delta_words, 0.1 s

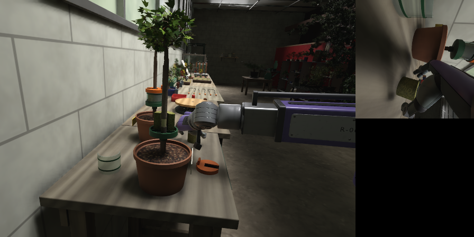R 75 293 770, 41 59 69, -86 0 51, 78, tips 15 1 122, 24 94 122, 6 94 123, -9 31 78, -18 32 70. Base. Camera 1180, 2 29 96, 100 -5 0

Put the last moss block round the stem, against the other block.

R left 1 away 1 cw 2 open 1t500500500i500499500m500501500r500500500l501500500 B500500500
